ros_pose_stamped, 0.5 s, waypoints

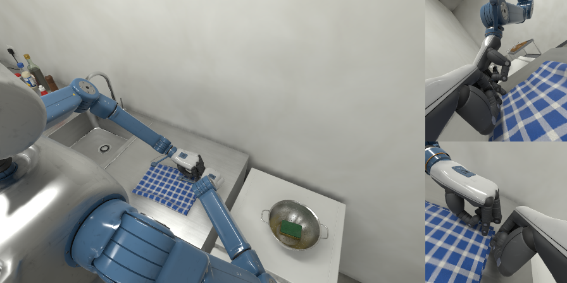R 606 -116 78, 4 22 -98, 100 0 4, 0, tips 30 62 114, 25 67 177, 9 62 106, -14 57 94, -31 55 85. L 628 -69 80, -1 -50 -87, -1 87 -50, 0, tips 30 -62 114, 24 -68 177, 9 -62 105, -15 -58 94, -31 -55 85. Camera -10 -437 1149, 63 29 -72, 45 -89 3
right_pose: {position: {x: 0.6064, y: -0.1159, z: 0.0785}, orientation: {x: -0.703, y: -0.703, z: -0.091, w: 0.063}}
right_gripper: {position: 0.0000}
right_thumb: {thumb_x: 0.0300, thumb_y: 0.0624, thumb_z: 0.1140}
right_index: {index_x: 0.0249, index_y: 0.0669, index_z: 0.1766}
right_middle: {middle_x: 0.0089, middle_y: 0.0616, middle_z: 0.1056}
right_ring: {ring_x: -0.0140, ring_y: 0.0568, ring_z: 0.0942}
right_little: {little_x: -0.0314, little_y: 0.0549, little_z: 0.0852}
left_pose: {position: {x: 0.6283, y: -0.0695, z: 0.0800}, orientation: {x: 0.004, y: -0.966, z: 0.259, w: 0.005}}
left_gripper: {position: 0.0000}
left_thumb: {thumb_x: 0.0303, thumb_y: -0.0623, thumb_z: 0.1144}
left_index: {index_x: 0.0244, index_y: -0.0682, index_z: 0.1769}
left_middle: {middle_x: 0.0086, middle_y: -0.0617, middle_z: 0.1053}
left_ring: {ring_x: -0.0146, ring_y: -0.0575, ring_z: 0.0944}
left_little: {little_x: -0.0312, little_y: -0.0549, little_z: 0.0846}

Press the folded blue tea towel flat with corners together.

right_pose: {position: {x: 0.6060, y: -0.1160, z: 0.0764}, orientation: {x: -0.703, y: -0.703, z: -0.090, w: 0.063}}
right_thumb: {thumb_x: 0.0296, thumb_y: 0.0630, thumb_z: 0.1139}
right_index: {index_x: 0.0245, index_y: 0.0692, index_z: 0.1775}
right_middle: {middle_x: 0.0088, middle_y: 0.0613, middle_z: 0.1063}
right_ring: {ring_x: -0.0142, ring_y: 0.0565, ring_z: 0.0945}
right_little: {little_x: -0.0315, little_y: 0.0550, little_z: 0.0852}
left_pose: {position: {x: 0.6350, y: -0.0684, z: 0.0791}, orientation: {x: 0.004, y: -0.966, z: 0.259, w: 0.005}}
left_gripper: {position: 0.0005}
left_thumb: {thumb_x: 0.0306, thumb_y: -0.0626, thumb_z: 0.1143}
left_index: {index_x: 0.0243, index_y: -0.0674, index_z: 0.1769}
left_ring: {ring_x: -0.0146, ring_y: -0.0576, ring_z: 0.0943}
left_little: {little_x: -0.0310, little_y: -0.0549, little_z: 0.0845}
